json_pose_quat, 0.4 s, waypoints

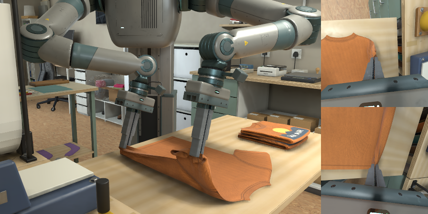R 446 27 42, 29 -19 -94, 78 -53 35, 3. L 638 266 107, 23 -15 -96, 79 -54 28, 3. Base. Camera 1364 300 388, -96 -16 -23, -17 99 0
{"right": {"position": [0.446, 0.027, 0.042], "rotation": [0.155, 0.870, 0.460, 0.083], "gripper": 0.003}, "left": {"position": [0.638, 0.266, 0.107], "rotation": [0.122, 0.875, 0.463, 0.068], "gripper": 0.003}, "base": [0.000, 0.000, 0.000]}

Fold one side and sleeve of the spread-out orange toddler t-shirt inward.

{"right": {"position": [0.433, 0.036, 0.042], "rotation": [0.225, 0.854, 0.453, 0.119], "gripper": 0.001}, "left": {"position": [0.588, 0.300, 0.106], "rotation": [0.176, 0.866, 0.459, 0.095], "gripper": 0.000}}
